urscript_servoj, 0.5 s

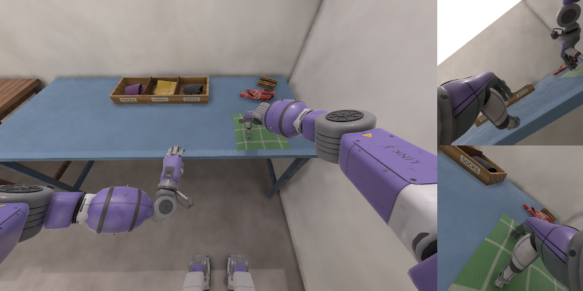R joints 84 17 -107 42 60 -27 50, 657 -152 23, 1 0 -100, 100 5 2, 96, tips 15 -9 124, 21 103 125, 4 103 126, -13 103 122. L joints 56 46 -106 104 -58 -81 124, 441 155 71, 76 -2 -65, -65 1 -76, 46, tips 14 -16 124, 21 -77 125, 4 -77 125, -13 -78 121. Torso joints 497. Base. Head 0 54. Camera 121 0 601, 59 0 -81, 0 -100 0
servoj([1.4737, 0.3017, -1.8649, 0.7286, 1.0403, -0.4724, 0.8668]) # right
rq_move(0) # right
set_thumb([0.015, -0.009, 0.124]) # right
set_index([0.021, 0.103, 0.125]) # right
set_middle([0.004, 0.103, 0.126]) # right
set_ring([-0.013, 0.103, 0.122]) # right
servoj([0.9762, 0.7973, -1.8510, 1.8197, -1.0164, -1.4151, 2.1592]) # left
rq_move(133) # left
set_thumb([0.014, -0.016, 0.124]) # left
set_index([0.021, -0.077, 0.125]) # left
set_middle([0.004, -0.077, 0.125]) # left
set_ring([-0.013, -0.078, 0.121]) # left
set_torso([0.497])
set_base([0.000, 0.000, 0.0000])
set_head([-0.0005, 0.9426])

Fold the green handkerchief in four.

servoj([1.4612, 0.2847, -1.8595, 0.6885, 1.0654, -0.4610, 0.8337]) # right
set_thumb([0.015, -0.010, 0.124]) # right
set_index([0.021, 0.104, 0.125]) # right
set_ring([-0.013, 0.104, 0.122]) # right
servoj([0.9492, 0.7860, -1.8519, 1.8011, -1.0421, -1.4498, 2.1659]) # left
rq_move(132) # left
set_thumb([0.015, -0.016, 0.124]) # left
set_ring([-0.013, -0.078, 0.122]) # left
set_base([0.000, 0.000, 0.0001])
set_head([-0.0018, 0.9422])
